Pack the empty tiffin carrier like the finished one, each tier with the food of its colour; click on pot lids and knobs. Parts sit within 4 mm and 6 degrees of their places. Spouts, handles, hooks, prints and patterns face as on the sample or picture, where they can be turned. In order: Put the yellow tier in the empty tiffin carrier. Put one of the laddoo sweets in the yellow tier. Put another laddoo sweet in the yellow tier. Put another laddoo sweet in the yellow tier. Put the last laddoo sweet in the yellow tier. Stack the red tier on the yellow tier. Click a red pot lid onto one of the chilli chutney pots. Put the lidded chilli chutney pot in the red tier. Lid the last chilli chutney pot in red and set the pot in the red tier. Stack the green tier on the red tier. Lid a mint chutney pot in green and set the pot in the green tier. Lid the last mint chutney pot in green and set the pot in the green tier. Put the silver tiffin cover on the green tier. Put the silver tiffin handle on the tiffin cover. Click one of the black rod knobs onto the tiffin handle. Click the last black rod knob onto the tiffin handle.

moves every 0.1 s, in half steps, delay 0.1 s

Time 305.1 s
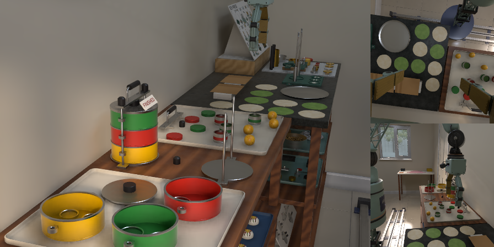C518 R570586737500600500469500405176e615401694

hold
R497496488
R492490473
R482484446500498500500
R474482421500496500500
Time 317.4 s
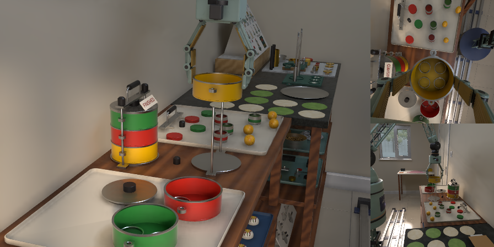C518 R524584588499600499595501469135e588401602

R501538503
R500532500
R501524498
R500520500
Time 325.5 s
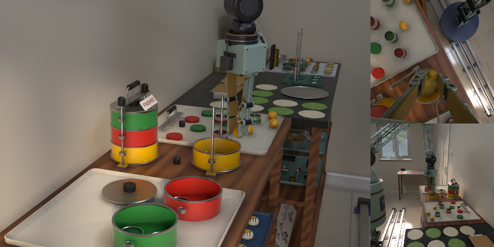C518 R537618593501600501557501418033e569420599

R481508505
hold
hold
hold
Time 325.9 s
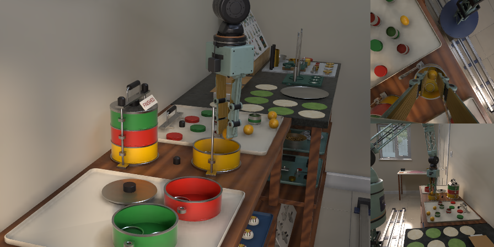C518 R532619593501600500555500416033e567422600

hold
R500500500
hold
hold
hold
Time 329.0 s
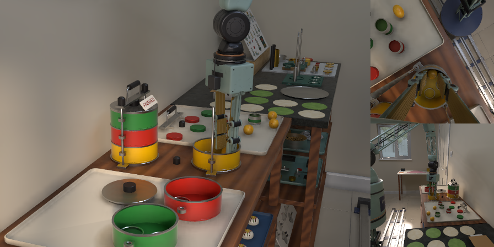C518 R532628593500600500555500416038e562427599

R502400501
R502394501
R500402500
R504418502
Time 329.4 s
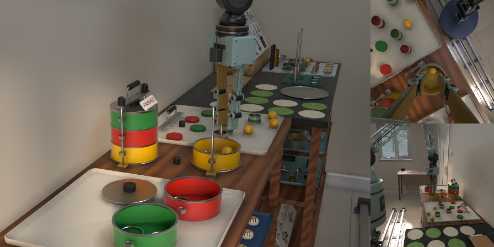C518 R532607594499600500555500416038e577411602

R516440509
R532462521
R551486542
R563506561501502498500
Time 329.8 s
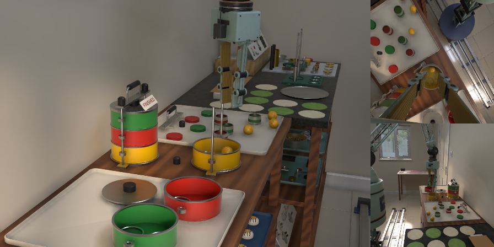C518 R536595597499600500555500416039e585403606

R564522574
R558534582501502498509
R548544589
R540546592
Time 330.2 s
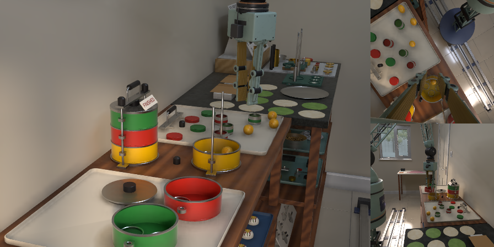C518 R549601612499600500554500416046e583404617

R534548592
R525552592501502498500
R517554595
R511554594
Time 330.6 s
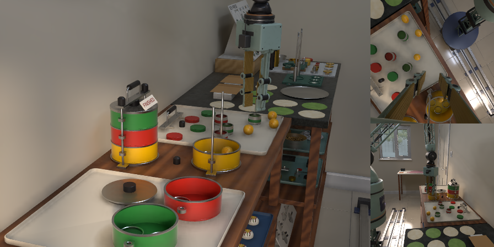C518 R555611632500600499553499415047e575411633

R504554589
R500552579
R499544561
R498532539
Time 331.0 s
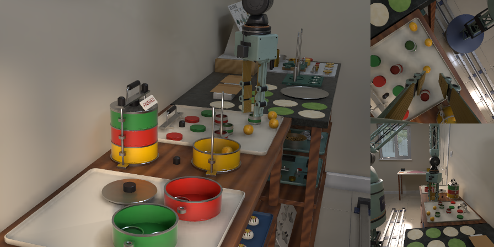C518 R556620648501600499553499415047e569419645

R499518517501500503500
hold
hold
hold
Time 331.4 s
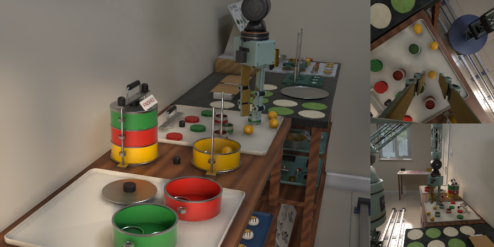C518 R556625653500600500553500415047e567422650

R500502500
hold
hold
hold
R500512500
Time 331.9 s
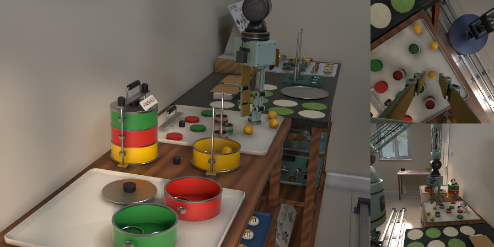C518 R556625653500600500553500415047e567423650

R500524500
R500536500
R499540502
R500536500
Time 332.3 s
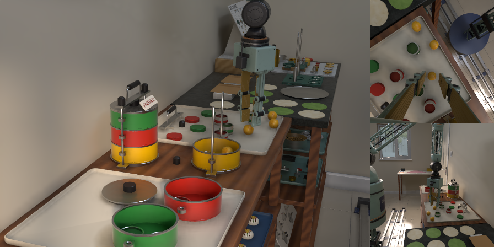C518 R556630653500600500553500415047e563427651

R500528500500500500484
R501514498
R500506500
hold
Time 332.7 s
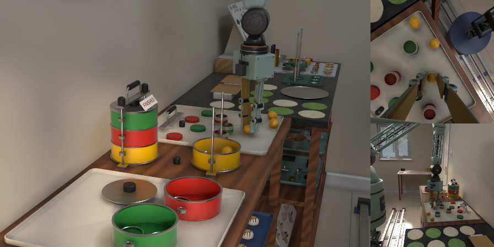C518 R556635653500600500553500415033e559433652

hold
hold
hold
hold
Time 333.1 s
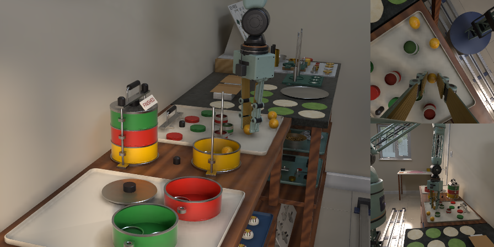C518 R556635653500600500553500415033e559433652

R504486495
R508472486
R515462461
R520462435
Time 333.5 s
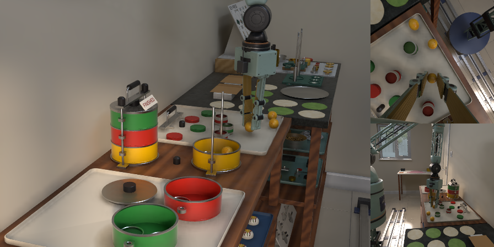C518 R558631649500600500553500415033e562428648

R522464411
R515468402
R501474398
R487476396
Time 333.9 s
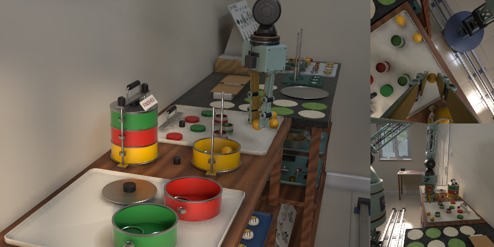C518 R560624630499600501553501415033e565421629

R474478396498498499500
R459480401
R447484407
R434484412
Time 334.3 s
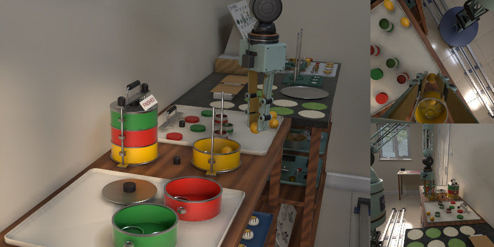C518 R553620609500600500553500415033e568418611

R425486419500498500500
R418490424
R412494433
R410496441
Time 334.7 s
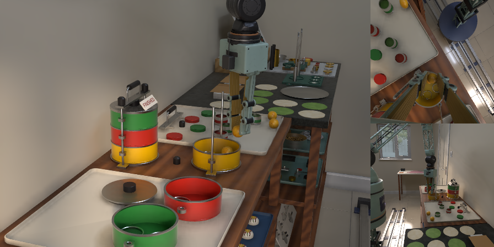C518 R539617595501600502554501416033e569419601

R410500451
R415504460497498503500
R435508474
R458512486
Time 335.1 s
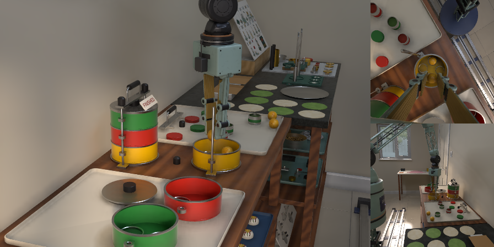C518 R520618585502600501555500416033e565425595

R478508495
hold
hold
hold
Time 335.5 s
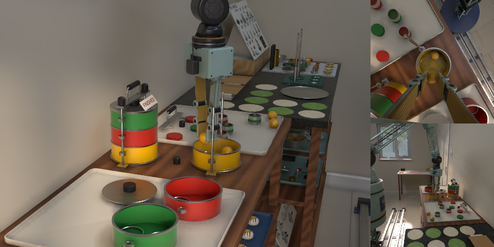C518 R517619584500600500555500416033e564426595

hold
R500500500
hold
hold
R500518500
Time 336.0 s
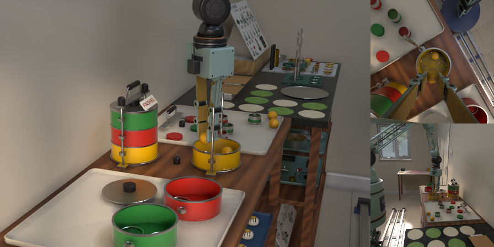C518 R517619584500600500555500416033e564426595

R500536500
R500550500
R501548498
R501540498
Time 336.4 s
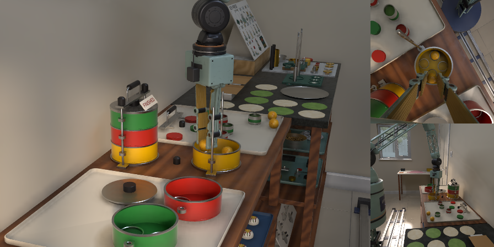C518 R517626584500600500555500416033e559433594

R500532500
R502522501
R500518500
R500510500
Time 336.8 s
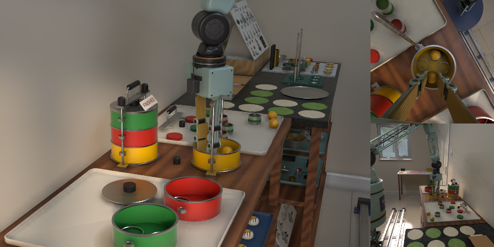C518 R517633584500600500555500416033e556437593

hold
hold
hold
R500500500500500500506
hold
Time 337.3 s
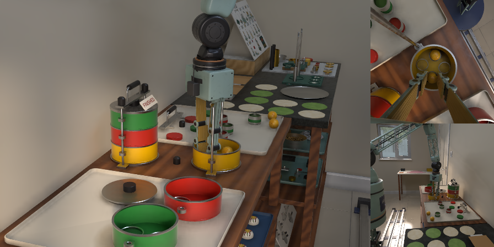C518 R517633584500600500555500416033e556438593

hold
hold
hold
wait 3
R500480500
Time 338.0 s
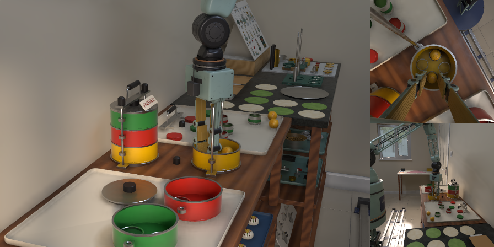C518 R517633584500600500555500416039e556438593

R500462500
R502450501
R504456502
R519464506501502498500
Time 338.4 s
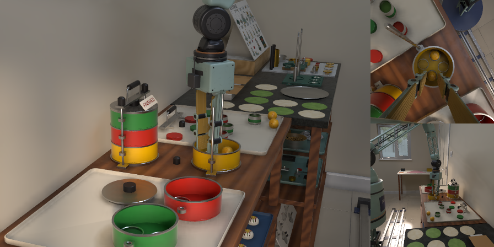C518 R518626584499600500555500416039e561430594

R542476514501506498500
R567486527500512500500
R584490542500518500500
R592492554500524500500
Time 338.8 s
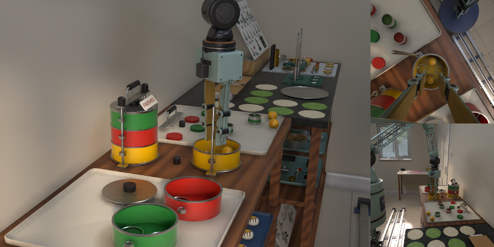C518 R525621587500600500551500414039e564425596

R590496559499528497500
R586500568500528496500
R581500575502528496509
R578502580502528496500
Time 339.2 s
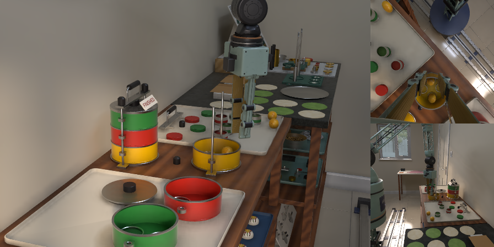C518 R544620599498600499534500406039e568420604

R573502583502528496500
R565504586500528496500
R559504589500528496500
R554504596502528496500
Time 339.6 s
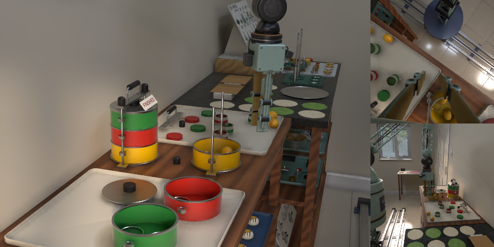C518 R560621617499600500514500401048e568418617

R549504602501530498500
R542504602501530498500
R536506606503528497500
R532506606503528497500
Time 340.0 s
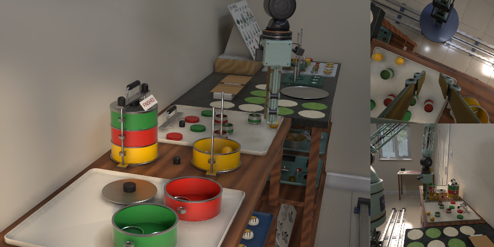C518 R571621640499600498490498401048e569419645

R527508608503528497500
R520510603503524499500
R512510593504518500500
R505510572504510500500
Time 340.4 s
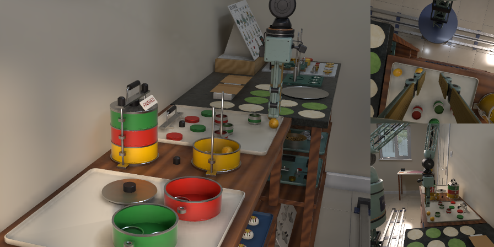C518 R577623661500600498472498404048e573421667

R499510548505504498500
R497508523
hold
hold
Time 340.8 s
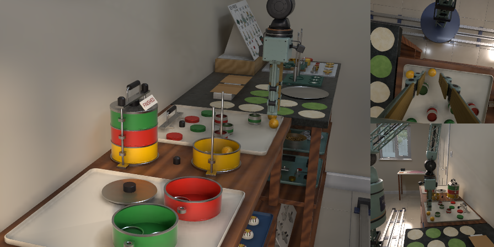C518 R578625670500600499468499405048e574422672

hold
R500500500
hold
hold
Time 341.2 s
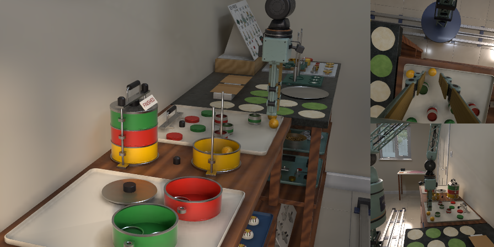C518 R577625670500600500469500405048e574422671

hold
R500512500
R500524500
R500536500
R500540500
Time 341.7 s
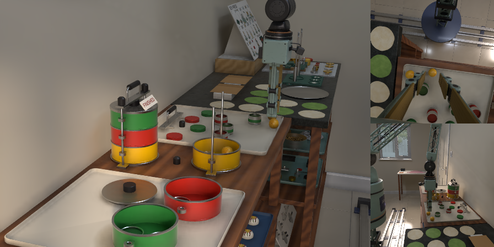C518 R577628670500600500469500405048e570427673

R500536500
R500528500499500502484
R500514500
R500506500
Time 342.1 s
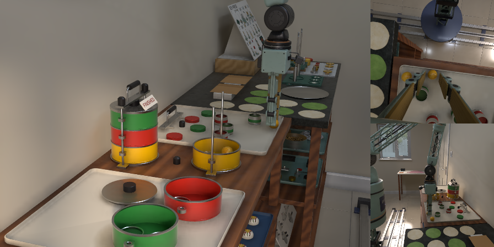C518 R577635670500600500469500405048e566433675

R500502500
hold
R500500500500500500497
R500500500
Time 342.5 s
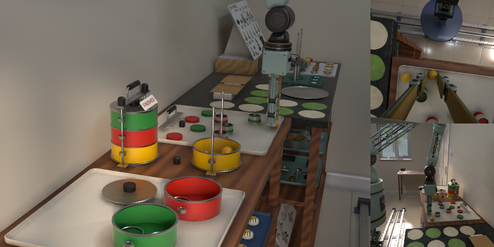C518 R577635670500600500469500405033e566433675

hold
hold
R500484500
R497470497
R490464483500502500500
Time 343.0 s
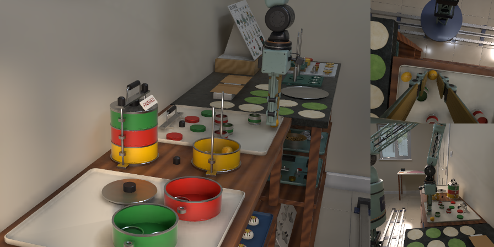C518 R577632670499600500469500405033e568430674

R479468464501504498500
R464470438501510498500
R455470419500516500500
R448474409500522500500
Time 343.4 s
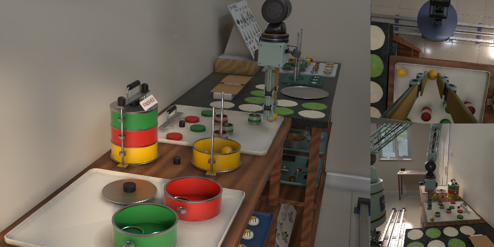C518 R570626658500600501462501408033e568423658

R448476405498524499500
R447480402497524501500
R444482403499524502500
R446484404499524502500
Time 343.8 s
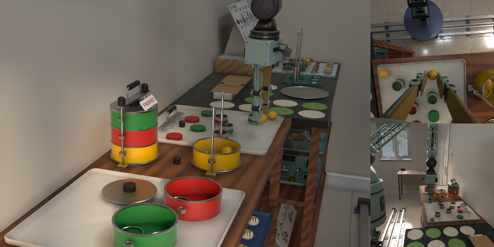C518 R561622640500600500448501414033e568420642

R445486406499524502500
R442486404500522500500
R439484401500522500500
R440486399500524500500
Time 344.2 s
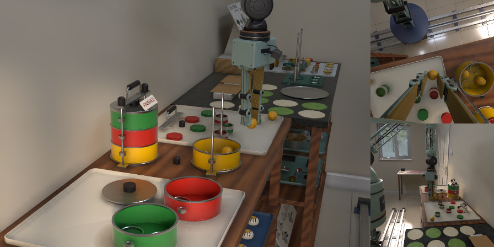C518 R550619621500600500434501425033e568418623

R447492398497524501500
R447496398497524503500
R449498399497524503500
R451500404497520503500
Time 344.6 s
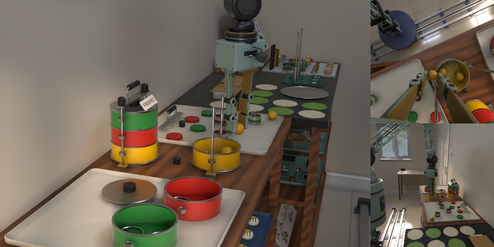C518 R537617597501600502421502439033e569419601

R455504414497516503500
R466510434
R478510455495504502500
R490508478
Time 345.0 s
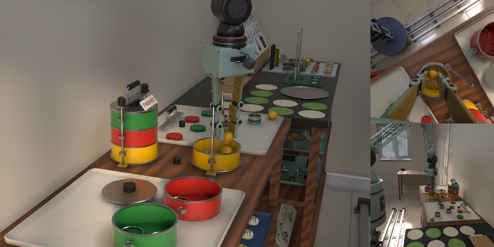C518 R530618582501600501416501445033e568423591

hold
R500502500497500501500
hold
hold
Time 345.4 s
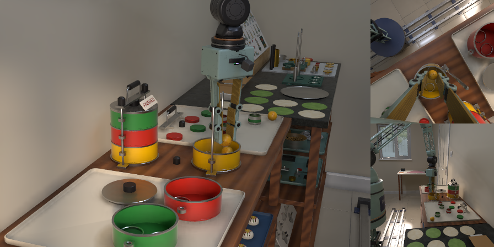C518 R529619582500600500416500446033e567423592

hold
hold
R500518500
R500536500
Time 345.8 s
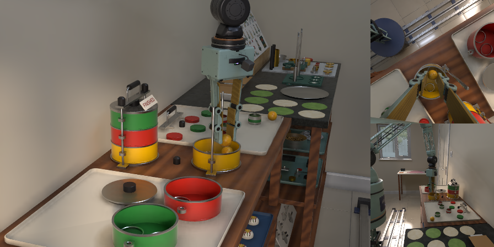C518 R529620582500600500416500446033e567424592

R500550500
R500548500
R500540500
R497530501
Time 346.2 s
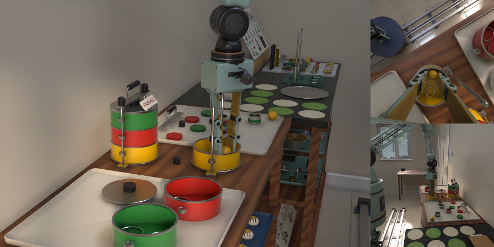C518 R529630582500600500416500446033e561432590

R502520501
R502518501
hold
hold
